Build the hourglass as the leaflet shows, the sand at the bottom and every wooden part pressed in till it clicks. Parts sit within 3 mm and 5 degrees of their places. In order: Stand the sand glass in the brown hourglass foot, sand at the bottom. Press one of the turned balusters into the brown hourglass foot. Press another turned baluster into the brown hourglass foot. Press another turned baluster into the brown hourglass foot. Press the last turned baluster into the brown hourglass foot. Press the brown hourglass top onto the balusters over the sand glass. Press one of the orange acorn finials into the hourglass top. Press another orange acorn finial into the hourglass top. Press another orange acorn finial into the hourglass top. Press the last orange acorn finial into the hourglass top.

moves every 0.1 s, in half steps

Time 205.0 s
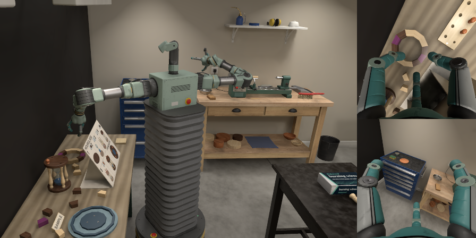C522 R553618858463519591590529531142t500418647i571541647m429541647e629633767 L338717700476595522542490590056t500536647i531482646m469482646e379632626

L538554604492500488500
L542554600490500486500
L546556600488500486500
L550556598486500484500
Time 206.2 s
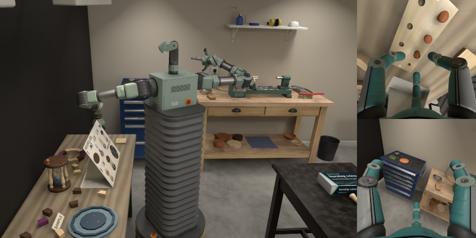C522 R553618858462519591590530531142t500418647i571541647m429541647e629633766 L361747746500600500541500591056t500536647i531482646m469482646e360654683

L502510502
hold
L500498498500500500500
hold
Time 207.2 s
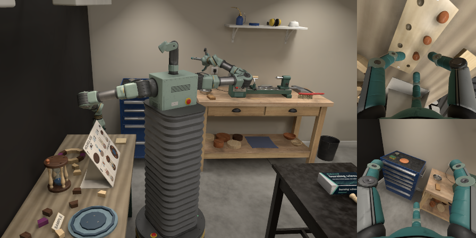C522 R553618858462519591590529531142t500418647i571541647m429541647e629633766 L361748746500600500541500591056t500536647i531482646m469482646e361655685

L498498496
hold
hold
hold
L500512498t500496500i497502500m503502500
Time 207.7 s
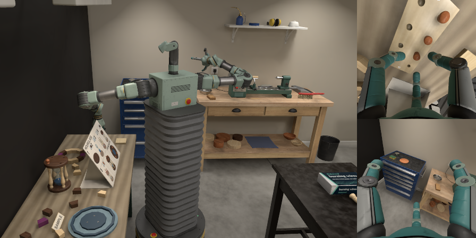C522 R553618858462519591590529531142t500418647i571541647m429541647e629633766 L361748746500600500541500591056t500536647i531482646m469482646e360655684

L498526498t500488500i490506500m510506500
L500536498t500488500
L500534498t500488500i490506500m510506500
L500522498t500488500i489506500m510506500
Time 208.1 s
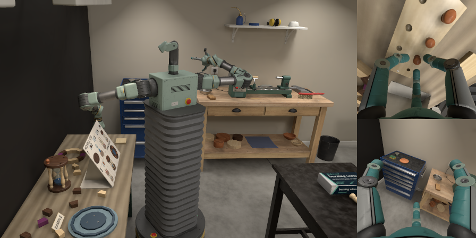C522 R553618858462519591590529531142t500418647i571541647m429541647e629633766 L361754746500600500541500591033t500524647i522488647m478487646e361658686

Lt500495500i491505500m509505500
Lt500495500i495502500m504502500
L502498498t500499500m502501500
Lt500489496i489506494m511506494
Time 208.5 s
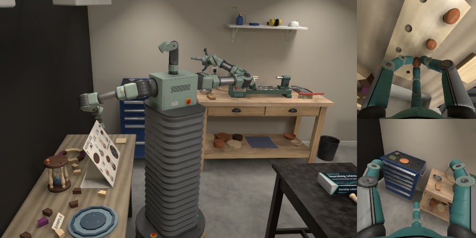C522 R553618858462519591590529531142t500418647i571541647m429541647e629633766 L361755746500600500541500591018t500517647i514491647m485491647e361659686

Lt500482490i478513485m522512486
Lt500479488i475515482m525515482
Lt500482490i478513485m522513485
Lt500483491m521512486
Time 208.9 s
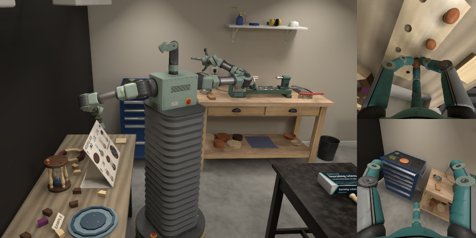C522 R553618858463519591590529531142t500418647i571541647m429541647e629633766 L361755746500600500541500591013t500514646i512493645m487492645e362659686

Li479512486
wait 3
L498482490
L494466480
L482452450
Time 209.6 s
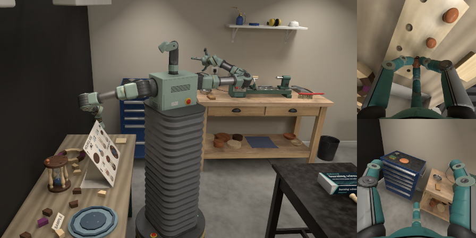C522 R553618858462519591590529531142t500418647i571541647m429541647e629633766 L361754746500600500541500591013t500514646i512493645m487493645e361657684

L472450422
L464450398
L462450390
L464452386
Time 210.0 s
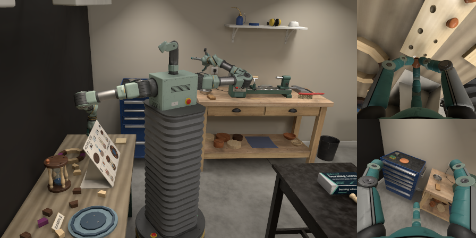C522 R553618858462519591590529531142t500418647i571541647m429541647e629633766 L354744729500600500541500591013t500514646i512492645m487492645e361650668

L470452384
L476452382
L482452380t500484492i480512487m521511487
L486454378
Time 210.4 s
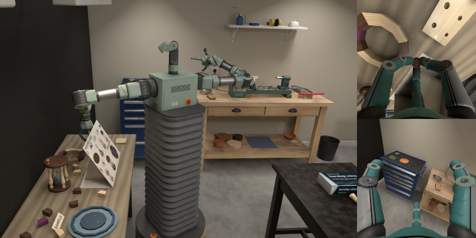C522 R553618858462519591590529531142t500418647i571541647m429541647e629633766 L350737711500600500541500591013t500514646i512492645m487492645e366642649

L490456378
L492456378
L494456378t500485491i481511487m520511487
L496456378t500485492i481511488m519511488
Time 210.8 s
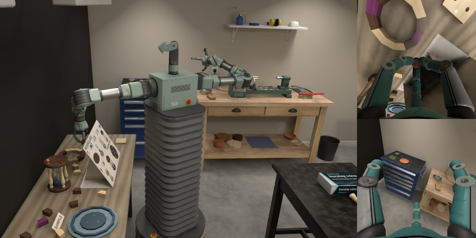C522 R553618858462519591590529531142t500418647i571541647m429541647e629633767 L347728686500600500541500591013t500514646i512492645m487492645e375634631

L498458378e566470420
L500458378
L500458378
L500460376
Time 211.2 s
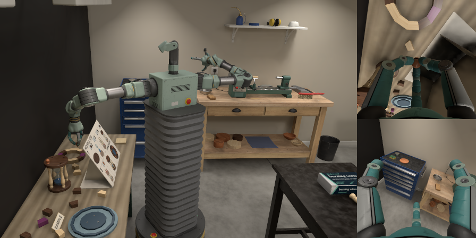C522 R553618858462519591590529531142t500418647i571541647m429541647e629633767 L347721664500600500541500591013t500514646i512492645m487492645e388629617

L498462376
L498462376e562476456
L498464376
L498468374
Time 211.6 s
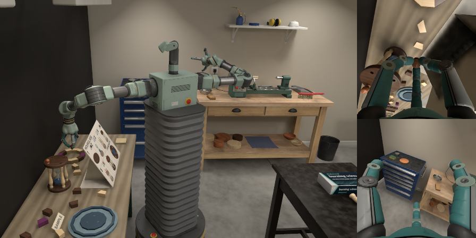C522 R553618858462519591590529531142t500418647i571541647m429541647e629633767 L346715645500600500541500591013t500514646i512492645m487492645e399623609

L498470374
L498474372e542488478
L498478374e534496482
L498484378e526502486
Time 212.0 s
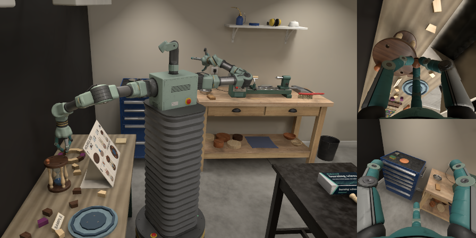C522 R553618857462519591590529531142t500418647i571541647m429541647e629633767 L346710619500600500541500591013t500514646i512492645m487492645e407621604

L498488386e516502492
L498500416e506508496
L498512448e500516498
L500514478
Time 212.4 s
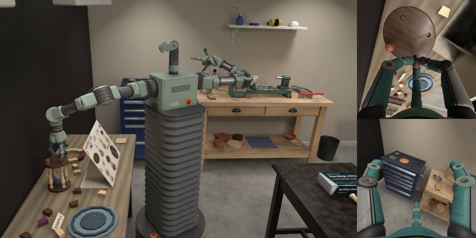C522 R553618857462518591590529531142t500418647i571541647m429541647e629633767 L345710602500600501541500591013t500514646i512492645m487492645e409622603

hold
hold
hold
hold
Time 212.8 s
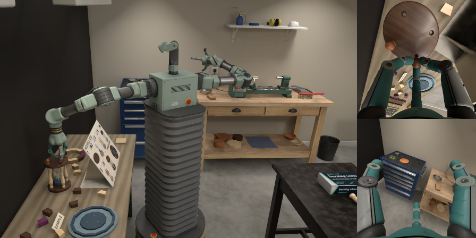C522 R553618857462519591590529531142t500418647i571541647m429541647e629633767 L345711601500600500541500591013t500514646i512492645m487492645e409623603

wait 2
L502498502
hold
Lm520510488
hold
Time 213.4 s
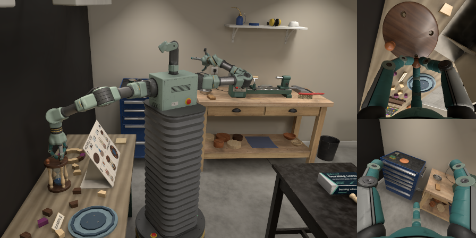C522 R553618857462519591590529531142t500418647i571541647m429541647e629633767 L345711602500600500541500591013t500514646i512492645m487492645e409623603

hold
hold
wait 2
L500506500
L500514500
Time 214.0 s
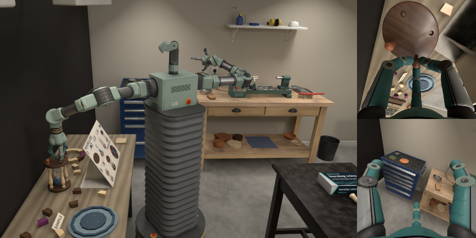C522 R553618857462519591590529531142t500418647i571541647m429541647e629633767 L345712602500600500541500591013t500514646i512492645m487492645e409623603

L498518502
L500516500
L500510500
hold
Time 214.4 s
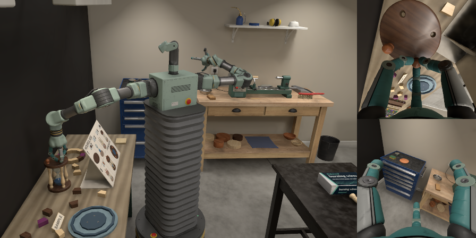C522 R553618857462519591590529531142t500418647i571541647m429541647e629633767 L345715602500600500541500591013t500514646i512492645m487492645e408625603

hold
hold
L502508500t500482490i477512485m523513484
L502518500t500473482i467518473m533518472
L502526500t500472481i466519471m534519470
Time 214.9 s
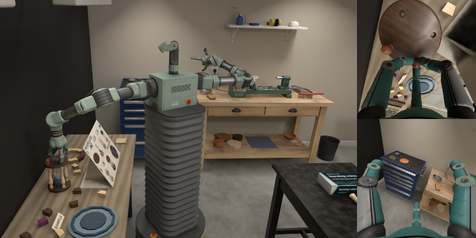C522 R553618858462519591590529531142t500418647i571541647m429541647e629633767 L345715602500600500541500591012t500513645i512492645m487492645e408626603

L502532500t500472480i466519470m535519470
L500532500t500471479i465521467m535521468
L500530498t500470478i463522464m537522465
Lt500468476i461524460m538524461
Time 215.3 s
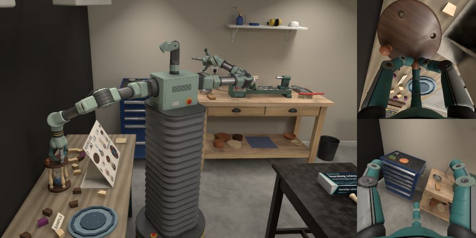C522 R555619858462519591590530531142t500418647i571541647m429541647e629633767 L345716602498600500541501591011t500511644i512492644m488491644e407627604

Lt500468475i460524459m539524460
hold
L500526498
L500516498
L500506498
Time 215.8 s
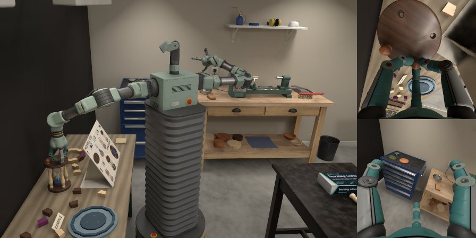C522 R554618858462519591590530531142t500418647i571541647m429541647e629633767 L345716602499600500541501591011t500511644i512492644m488492644e407626604

L500498496
L500494498
L500494498
hold
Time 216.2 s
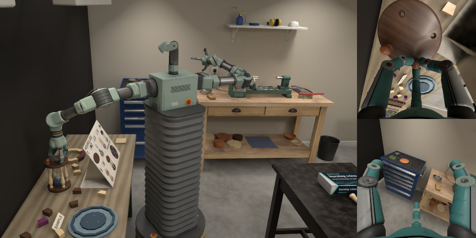C522 R553618857462519591590529531142t500418647i571541647m429541647e629633767 L345716602500600500541500591011t500512644i512493644m488492644e408625603

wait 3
Lt500474482i467519471m532520472
L502498500t500490495i487508493m513508493
Lt500501500i500500501m500500501
L502496500t500502500i502499500m499499500
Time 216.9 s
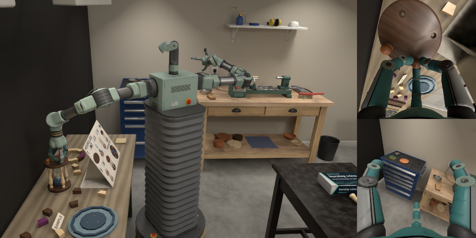C522 R553618857462519591590529531142t500418647i571541647m429541647e629633767 L345716602500600500541500591015t500514645i514492646m486491645e408625603

L500482502t500502499i502498499m498498499
L500464504t500503499i503498499m497498499
L494442524496500506500t500515501i512493500m488493500e518468496
L488428546494500514500t500519502i515491501m484492501e524462494
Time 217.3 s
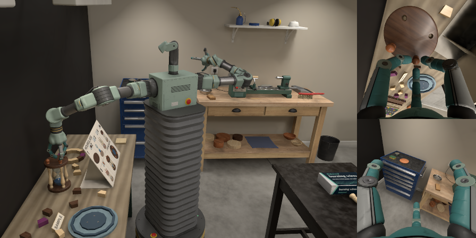C522 R553618857463519591590529531142t500418647i571541647m429541647e629633767 L344709604498600499541502591031t500523645i520488645m480487645e409622603

L482424572490500522500t500516502i513493502m487493502e524458496
L478426588488500526500i508496501e518458500
L474432600486500528500t500503501e508464504
L472436606488500530500t500502500e496472508
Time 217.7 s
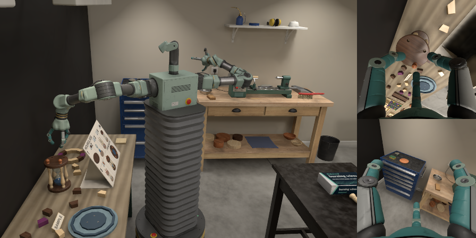C522 R554618857463519591590529531142t500418647i571541647m429541647e629633767 L340696619482598491540516590054t500535647i531483646m470482647e412615603

L474450612492500528500t500501500m499500500e484482512
L476466618494502524500e468492518
L482486622498502520500e456504522
L484500624500500516500e444518526
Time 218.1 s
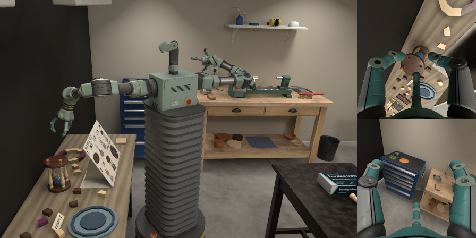C522 R553618858463519591590529531142t500418647i571541647m429541647e629633767 L335691641468594488537525589055t500536646i531482646m469482647e407612606

L488516624504500514500
L492528622506502510500
L496538618508502506500
L498546616510502504500
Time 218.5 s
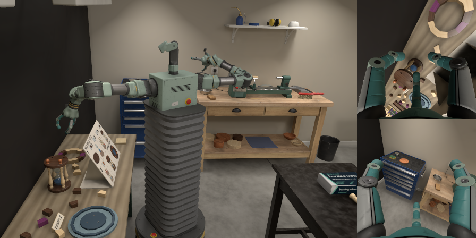C522 R553618858463519591590529531142t500418647i571541647m429541647e629633767 L333695660462592490536524590056t500536646i531482646m469482647e395618613

L500550614512502502500
L502554614510502502500
L506554612510502500500
L510556612508502498500
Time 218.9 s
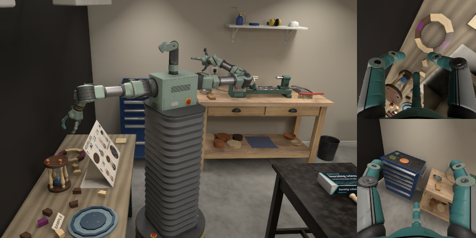C522 R553618858462519591590529531142t500418647i571541647m429541647e629633767 L333706684462592497537518591056t500536646i531482646m469482647e382626623

L516554610508502496500
L520554610508502494500
L522552610506502492500
L526552608504500488500
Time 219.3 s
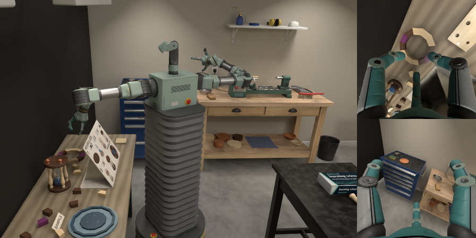C522 R553618858463519591590529531142t500418647i571541647m429541647e629633767 L337716704466594501539513591056t500536646i531482646m469482647e371635637

L530552608504500486500
L536554606502500484500e460550596
L540554606502502484500
L542550606500502482500
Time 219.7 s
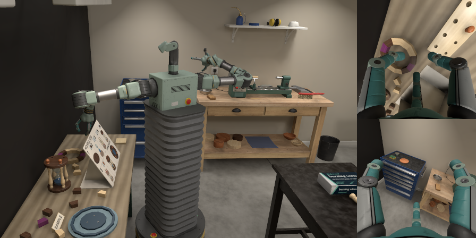C522 R553618858462519591590529531142t500418647i571541647m429541647e629633767 L343727724475597502540508591056t500536646i531482646m469482647e364645654

L546550604500500480500
L548550602498500480500
L550552602498500478500
L550552602498500478500
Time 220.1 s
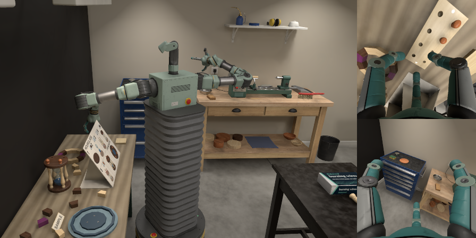C522 R553618858463519591590529531142t500418647i571541647m429541647e629633766 L352737743488599501541504591056t500536646i531482646m469482647e361654673

L548550598500500478500
L544546590500500482500
L532542564500500488500
L518538536500500492500
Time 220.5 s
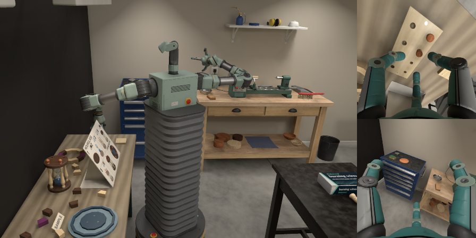C522 R553618858463519591590530531142t500418647i571541647m429541647e629633766 L359745758499600500541501591056t500536646i531482646m469482647e363662690

L508526512
hold
hold
hold
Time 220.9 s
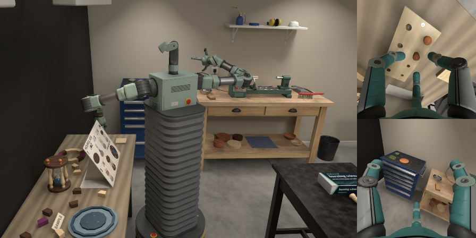C522 R553618858462519591590529531142t500418647i571541647m429541647e629633766 L360748759500600500541500591056t500536646i531482646m469482647e364664693

hold
hold
hold
L500498496
hold
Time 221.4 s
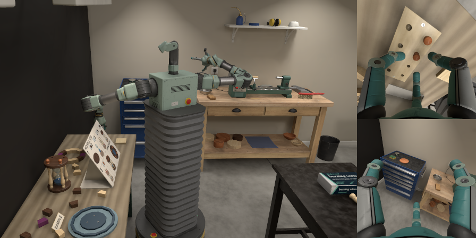C522 R553618858462519591590530531142t500418647i571541647m429541647e629633766 L360748759500600500541500591056t500536646i531482646m469482647e364664693

L498498496
hold
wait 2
L502496498
hold
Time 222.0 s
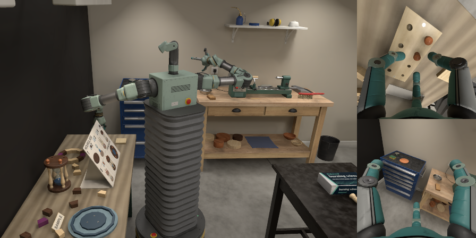C522 R553618858462519591590529531142t500418647i571541647m429541647e629633766 L360748759500600500541500591056t500536646i531482646m469482647e364664692

hold
hold
L502512498t500496500i497502500m504502500
L502526498t500488500i490506500m510506500
